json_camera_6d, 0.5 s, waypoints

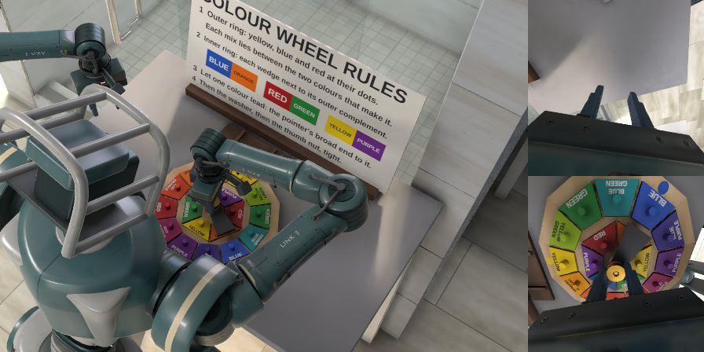R -114 58 1555, -3 55 84, -36 78 -52, 29. L -367 -161 1614, -3 56 83, -90 35 -27, 44. Base. Camera 1401, 4 -55 -83
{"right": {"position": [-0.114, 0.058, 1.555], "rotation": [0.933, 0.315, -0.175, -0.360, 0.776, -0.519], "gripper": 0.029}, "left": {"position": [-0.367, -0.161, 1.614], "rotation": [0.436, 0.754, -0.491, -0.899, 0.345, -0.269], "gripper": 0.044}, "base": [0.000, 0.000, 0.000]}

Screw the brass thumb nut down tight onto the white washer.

{"right": {"position": [-0.114, 0.057, 1.555], "rotation": [0.030, 0.839, -0.543, -0.999, 0.015, -0.032], "gripper": 0.019}, "left": {"position": [-0.367, -0.161, 1.614], "rotation": [0.436, 0.754, -0.491, -0.899, 0.345, -0.269], "gripper": 0.044}, "base": [0.000, 0.000, 0.000]}
